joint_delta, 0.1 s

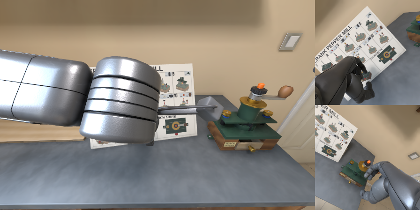R joints 159 62 -84 99 -78 110 -140, 403 -319 303, 0 0 -100, 100 1 0, 36, tips 15 21 124, 23 72 125, 6 72 126, -10 40 66, -21 39 60. L joints 145 23 -95 120 81 -87 98, 455 17 131, 17 0 -99, -99 0 -17, 14, tips 17 -27 106, 17 -68 107, 6 -43 74, -10 -40 67, -21 -39 60. Torso joints 132. Base. Head 0 17. Camera 216 0 365, 85 0 -52, 0 -100 0

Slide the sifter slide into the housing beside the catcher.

R500501500500500500499499t500500500r500500499l501500500 L500499500499500500500500t500500500i500500500m500500501l500500500 B515555500 E500501
